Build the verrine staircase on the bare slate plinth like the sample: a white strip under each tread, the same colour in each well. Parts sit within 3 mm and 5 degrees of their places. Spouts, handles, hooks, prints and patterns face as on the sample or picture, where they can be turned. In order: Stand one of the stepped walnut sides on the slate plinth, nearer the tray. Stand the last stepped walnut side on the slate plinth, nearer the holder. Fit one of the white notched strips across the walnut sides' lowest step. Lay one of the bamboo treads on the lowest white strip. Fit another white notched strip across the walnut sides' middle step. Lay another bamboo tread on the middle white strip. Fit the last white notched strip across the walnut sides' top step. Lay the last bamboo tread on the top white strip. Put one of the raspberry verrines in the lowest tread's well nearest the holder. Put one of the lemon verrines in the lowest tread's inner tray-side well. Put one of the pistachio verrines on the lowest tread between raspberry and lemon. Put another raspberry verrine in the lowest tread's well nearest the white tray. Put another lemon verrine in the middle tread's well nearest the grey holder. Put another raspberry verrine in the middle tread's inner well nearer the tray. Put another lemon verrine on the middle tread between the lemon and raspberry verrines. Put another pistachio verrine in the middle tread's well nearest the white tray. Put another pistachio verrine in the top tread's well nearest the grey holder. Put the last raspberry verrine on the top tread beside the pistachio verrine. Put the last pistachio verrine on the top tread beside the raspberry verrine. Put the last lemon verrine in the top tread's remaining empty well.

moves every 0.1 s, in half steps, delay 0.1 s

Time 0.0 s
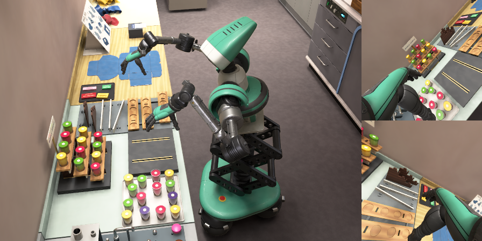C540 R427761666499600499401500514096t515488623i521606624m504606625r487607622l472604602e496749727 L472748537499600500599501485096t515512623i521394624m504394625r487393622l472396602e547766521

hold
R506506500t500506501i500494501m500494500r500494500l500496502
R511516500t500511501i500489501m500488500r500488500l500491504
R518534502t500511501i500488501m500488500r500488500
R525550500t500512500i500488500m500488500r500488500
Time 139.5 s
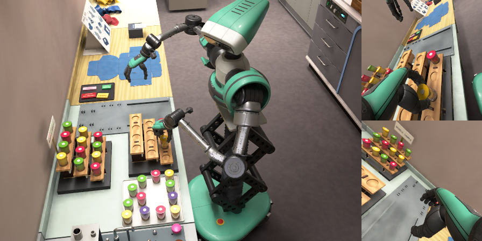C540 R433763654501600499403500478069t515504624i521589626m504589625r487589622l472589609e507723729 L469798575499600499569500428038t516481625i524429625m507427625r490457556l478458551e547780509

L500508500t500487497m500506498
L500508500
L500506500
hold
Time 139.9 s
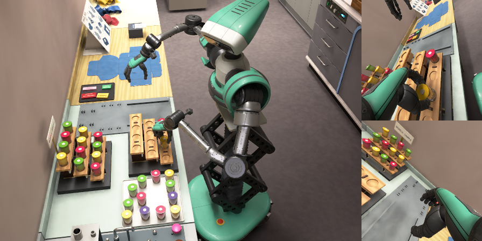C540 R433763654501600499403500478069t515504624i521589626m504589625r487589622l472589609e507723729 L469800575499600499569500428038t515481624i524429625m507427625r490457556l478458551e548780509

hold
Lt501489498i499505499m500505498
L500498500t500495500i500502500m500502500
Lt500501500i500499500m500499500
L500496500t500501500i500499500m500499500
L501482499t500502500i500498500m500498500
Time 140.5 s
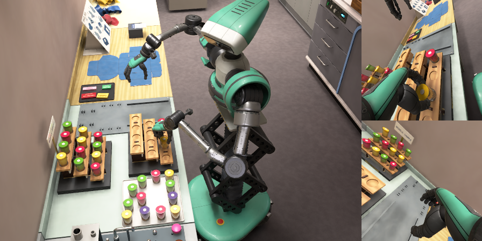C540 R433763654501600499403500478069t515504624i521589626m504589625r487589622l472589609e507723729 L469800575499600499569500428040t515482624i524428626m507426625r490457556l478458551e548780509

L501468499t500502500i500498500m500498500e487500504
L501470499t500504500i500495500m500495500r500500501
L501482493i500494500r500503503l500501501
L506486472500498500500t500502500r500502506l501502505
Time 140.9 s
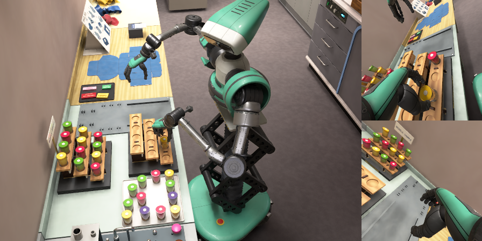C540 R433763654501600499403500478069t515504624i521589626m504589625r487589622l472589609e507723729 L469795575499600499569500427047t515485624i524424626m507422625r490458556l478458551e546780509

L509484446500494500500r500501504l500502504
L508486419500492500500r500500503l501502506
L504492401500492500500r500499504
L497498394500490497500l501500504
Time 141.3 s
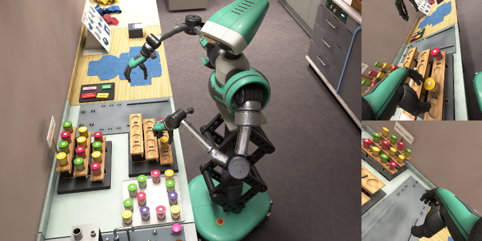C540 R433763654501600499403500478069t515504624i521589626m504589625r487589622l472589609e507723729 L470792561498600499572501431051t515487624i524421626m507421625r490460561l478461557e554774501

L486502394500490497500l500500502e534474475
L473504398501490499500r500500502e519482485
L461506401500488500500e502486487
L450510406499488499500r500501501e482492493
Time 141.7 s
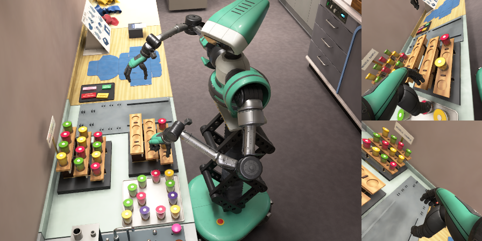C540 R433763654501600499402500478069t515504624i521589626m504589625r487589622l472589609e507723729 L466792539499600500577501436051t515487624i524421626m507421625r490459565l479461559e558770497

L440512413499488499500
L430516423500490500500
L423520430500490500500
L419526440500490500500
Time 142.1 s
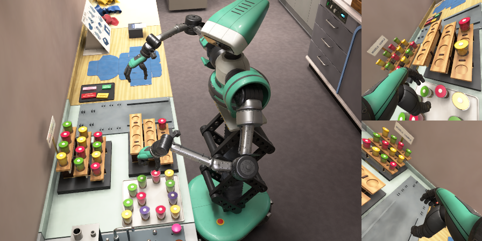C540 R433763654500600499402500478069t515504624i521589626m504589625r487589622l472589609e507723729 L453796522500600501582500442051t515487624i524421626m507421625r490460566l478461559e549770498

L420532450499492501500
L437536467499494501500
L458534480499496501500
L477528491
